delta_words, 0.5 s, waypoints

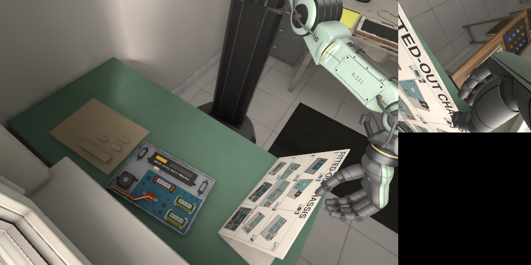R 381 561 193, -65 75 -14, 69 50 -52, 24, tips 20 34 148, 27 78 150, 5 77 150, -16 78 146. Base. Camera 836, 6 82 56, 100 -7 0

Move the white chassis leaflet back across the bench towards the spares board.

R left 17 down 38 away 16 close 8t500505499i500495500m500496500r500498500 B500500500
